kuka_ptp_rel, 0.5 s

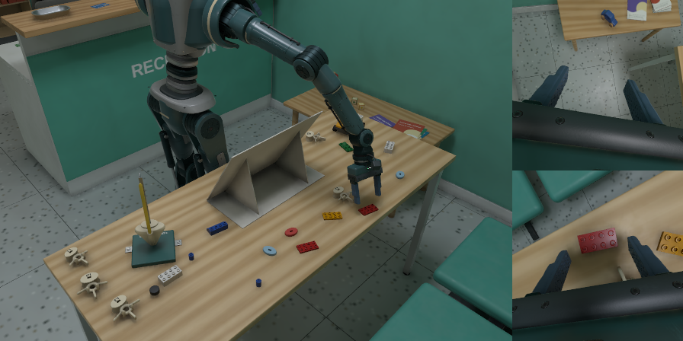R joints 38 78 -107 52 -81 27 89, 180 -753 54, -10 -36 -93, -97 25 0, 81. L joints 61 44 -47 87 -118 78 9, 618 260 369, 49 -20 -85, -37 -93 1, 78. Torso joints 500. Base. Camera -882 -1321 1006, 55 58 -59, 73 -69 0

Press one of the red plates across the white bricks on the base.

R: PTP_REL {A1 -10.25, A2 -10.86, A3 6.43, A4 -18.95, A5 18.26, A6 -0.02, A7 -17.95}
